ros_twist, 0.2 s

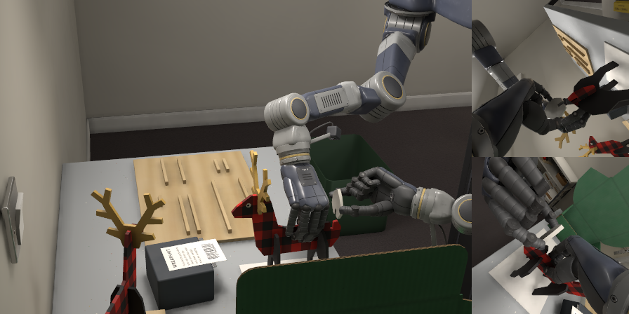R 606 160 960, 10 -2 -99, 3 100 -2, 1, tips 15 38 124, 21 55 126, 3 52 126, -12 50 120, -28 51 109. L 540 174 1023, 97 -25 -1, 25 97 -3, 25, tips 16 -19 124, 16 -72 125, 6 -45 63, -10 -43 56, -22 -42 51. Base. Camera 1207 1021 1662, -41 -79 -46, -89 45 1

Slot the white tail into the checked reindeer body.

right_twist: {linear: {x: 0.000, y: 0.000, z: 0.000}, angular: {x: 0.00, y: 0.02, z: 0.00}}
right_gripper: {position: 0.000}
right_thumb: {thumb_x: 0.000, thumb_y: 0.000, thumb_z: 0.000}
right_index: {index_x: 0.000, index_y: 0.000, index_z: 0.000}
right_middle: {middle_x: 0.000, middle_y: 0.000, middle_z: 0.000}
right_ring: {ring_x: 0.000, ring_y: 0.000, ring_z: 0.000}
right_little: {little_x: 0.000, little_y: 0.000, little_z: 0.000}
left_twist: {linear: {x: 0.030, y: -0.007, z: -0.015}, angular: {x: 0.00, y: 0.00, z: 0.00}}
left_gripper: {position: 0.010}
left_thumb: {thumb_x: 0.000, thumb_y: 0.000, thumb_z: 0.000}
left_index: {index_x: 0.000, index_y: 0.000, index_z: 0.000}
left_middle: {middle_x: 0.000, middle_y: 0.000, middle_z: 0.000}
left_ring: {ring_x: 0.000, ring_y: 0.000, ring_z: 0.000}
left_little: {little_x: 0.000, little_y: 0.000, little_z: 0.000}
cmd_vel: {linear: {x: 0.000, y: 0.000}, angular: {z: 0.00}}
